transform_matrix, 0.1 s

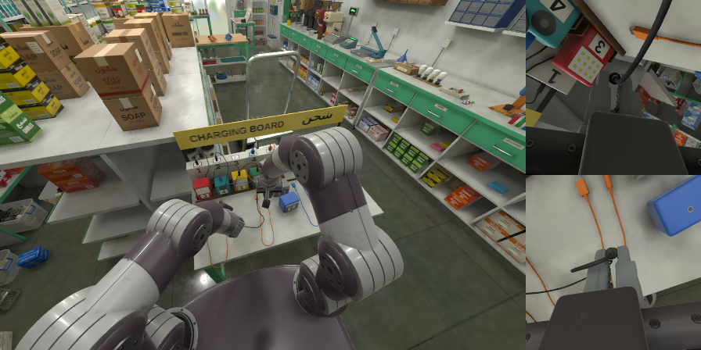R 429 -166 165, 24 -5 -97, -23 -97 -1, 11. L 466 70 100, 75 33 -57, -60 69 -40, 11. Base. Camera 17 -23 772, 64 -19 -74, -29 -96 0
right matrix: 0.943 -0.230 0.241 0.429 -0.224 -0.973 -0.051 -0.166 0.246 -0.006 -0.969 0.165; gripper: 0.011
left matrix: -0.268 -0.603 0.751 0.466 -0.643 0.693 0.327 0.070 -0.717 -0.395 -0.574 0.100; gripper: 0.011
base: 0.000 0.000 0.000

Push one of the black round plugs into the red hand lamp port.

right matrix: 0.943 -0.170 0.285 0.454 -0.166 -0.985 -0.038 -0.142 0.287 -0.011 -0.958 0.186; gripper: 0.000
left matrix: 0.064 -0.799 0.598 0.477 -0.856 0.264 0.445 0.101 -0.513 -0.540 -0.667 0.125; gripper: 0.000
